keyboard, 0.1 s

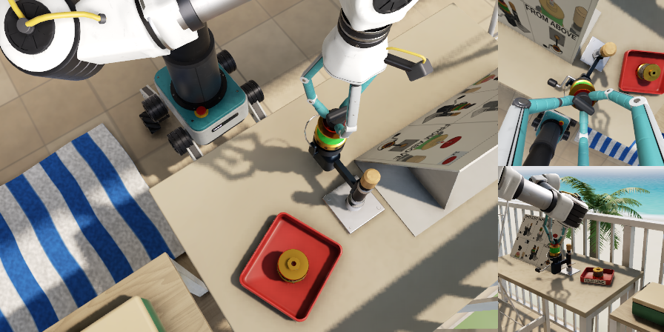R 117 590 327, 0 100 0, -83 0 -55, 23, tips 0 -16 197, 22 8 198, -9 11 197. Camera 796, -4 93 37, 100 4 0

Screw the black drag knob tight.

> a1 z17 index -1 1 0 middle -1 0 0
